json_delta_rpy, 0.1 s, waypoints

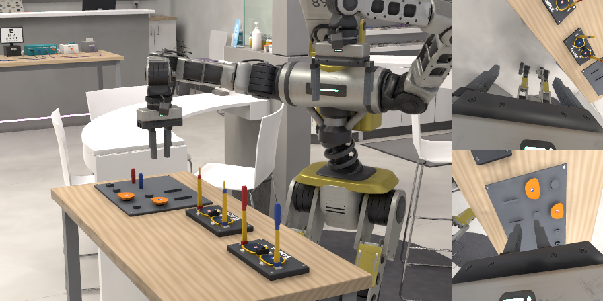R 420 -332 121, 0 0 -100, 84 -54 0, 26. L 437 174 311, 0 0 -100, 0 -100 0, 110. Camera 1989 790 583, -84 -49 -23, -51 86 0

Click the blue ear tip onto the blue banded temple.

{"right": {"position": {"x": -13.3, "y": -32.8, "z": -7.6}, "rotation": {"roll": -0.4, "pitch": 0.4, "yaw": -0.4}}, "left": {"position": {"x": 0.2, "y": -0.8, "z": 0.0}, "rotation": {"roll": 0.0, "pitch": 0.0, "yaw": 0.5}}}
